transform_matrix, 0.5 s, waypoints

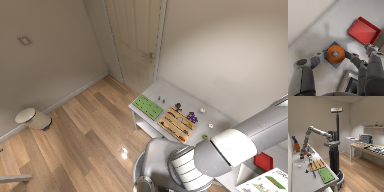R 395 -576 92, 11 -52 -85, -98 -21 0, 49, tips 0 -38 176, 30 95 176, 0 35 178, -30 95 176. Base. Camera 11 174 961, 56 14 -81, 25 -97 0
matrix: 0.179 -0.977 0.113 0.395 -0.830 -0.212 -0.515 -0.576 0.527 -0.001 -0.850 0.092; gripper: 0.049; thumb: 0.000 -0.038 0.176; index: 0.030 0.095 0.176; middle: 0.000 0.035 0.178; ring: -0.030 0.095 0.176
base: 0.000 0.000 0.000

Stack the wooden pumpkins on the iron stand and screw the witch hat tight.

matrix: 0.186 -0.975 0.119 0.395 -0.829 -0.221 -0.514 -0.577 0.528 -0.003 -0.849 0.089; gripper: 0.035; thumb: 0.000 -0.023 0.172; index: 0.030 0.095 0.177; middle: 0.000 0.012 0.171
